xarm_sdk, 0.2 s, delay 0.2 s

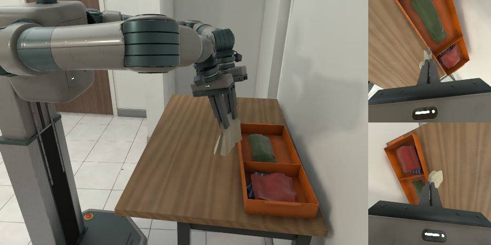R 629 -46 192, 31 2 -95, -88 38 -28, 4. L 657 23 194, 20 -23 -95, 88 -38 28, 4. Base. Camera 615 -899 625, -12 88 -45, 99 14 -1
right.set_servo_cartesian([628.5, -46.4, 192.4, -163.3, 7.6, -111.0])
right.set_gripper_position(27)
left.set_servo_cartesian([657.0, 22.6, 193.9, 163.7, 7.4, 64.7])
left.set_gripper_position(24)
base.move(0.0, 0.0, 0.0)

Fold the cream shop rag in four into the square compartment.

right.set_servo_cartesian([678.3, -105.9, 196.8, -158.0, 7.5, -101.1])
right.set_gripper_position(6)
left.set_servo_cartesian([696.4, -32.3, 198.9, 158.2, 7.0, 73.2])
left.set_gripper_position(9)
base.move(-0.2, -0.1, 0.0)
